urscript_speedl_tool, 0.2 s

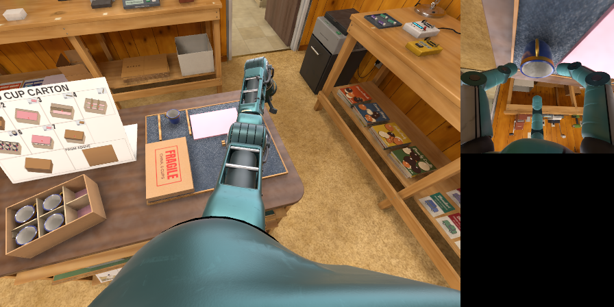R 85 586 657, -27 85 45, -96 -26 -9, 71, tips 0 -44 152, 38 22 152, -38 22 152. Base. Camera 658, 0 83 55, 100 0 0

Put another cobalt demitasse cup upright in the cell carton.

speedl(in_tool([0.000, 0.000, 0.000, 0.00, 0.00, 0.00]), a=5)
rq_move(146)
set_thumb([0.000, 0.041, 0.005])
set_index([-0.024, -0.013, 0.005])
set_middle([0.000, 0.000, 0.000])
set_base([0.000, 0.000, 0.00])
